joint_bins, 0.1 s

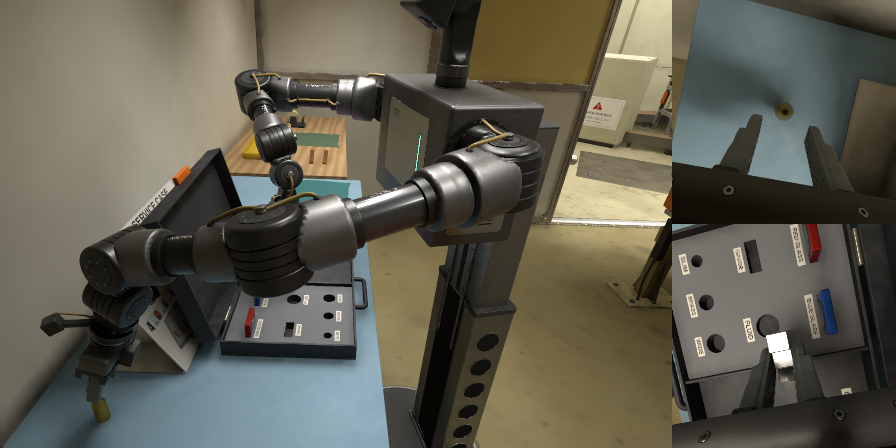R joints 92 24 -112 130 -53 -20 110, 387 -81 133, 7 33 -94, 98 -21 0, 18. L joints 82 16 -100 48 -57 -4 110, 738 217 96, 33 -7 -94, -22 -98 0, 44. Torso joints 850. Base. Camera 458 786 697, -20 -86 -47, -98 21 3

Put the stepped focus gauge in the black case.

129 114 129 120 128 130 135 1 128 128 128 128 128 128 128 103 128 128 128 128
